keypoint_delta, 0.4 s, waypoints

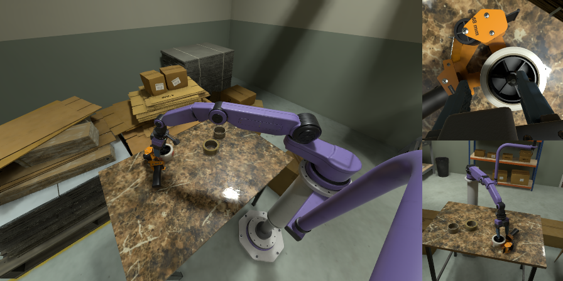R -281 589 506, -29 96 5, 19 0 98, 63. Camera 678, 0 71 70, 100 0 0

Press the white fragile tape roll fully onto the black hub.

R501505524491500481499499521
